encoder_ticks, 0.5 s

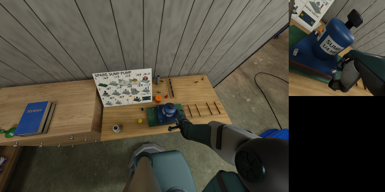R joints -67 28 140 -28 -6, 213 392 922, 7 1 -100, 31 95 3, 13, tips 17 27 107, 17 67 108, 6 43 74. Torso joints 703. Base. Head 83 62. Camera -52 238 1635, 6 47 -88, 99 -12 0
1284,2370,3644,1735,1982,13,17,27,107,17,67,108,6,43,74,703,0,0,2048,2994,2753

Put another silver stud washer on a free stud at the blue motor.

1289,2322,3536,1891,1983,14,17,26,107,17,68,107,6,43,74,703,0,0,2048,2993,2753
